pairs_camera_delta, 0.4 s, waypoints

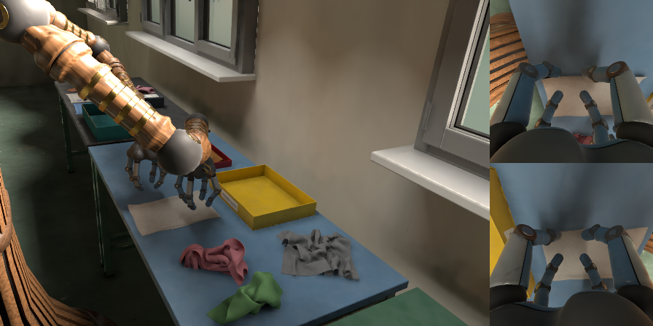R -170 135 1468, -3 93 36, -96 -13 24, 60, tips 0 -40 179, 40 0 179, 0 40 179, -40 0 179. L -382 77 1588, -3 93 35, 28 -33 90, 60, tips 0 40 179, 40 0 179, 0 -40 179, -40 0 179. Base. Camera 808, 6 -91 -40

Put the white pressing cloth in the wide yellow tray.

R: position x=-39 y=+51 z=-36 rotation rx=+2.4 ry=-0.2 rz=+1.8 thumb thumb_x=+0 thumb_y=+0 thumb_z=+0 index index_x=+0 index_y=+0 index_z=+0 middle middle_x=+0 middle_y=+0 middle_z=+0 ring ring_x=-1 ring_y=+0 ring_z=+0 | L: position x=+56 y=+20 z=+24 rotation rx=+3.0 ry=-0.4 rz=+1.4 thumb thumb_x=+0 thumb_y=+0 thumb_z=+0 index index_x=+0 index_y=+0 index_z=+0 middle middle_x=+0 middle_y=+0 middle_z=+0 ring ring_x=+0 ring_y=+0 ring_z=+0 | base forward=+0 left=+0 turn_left=+0.0
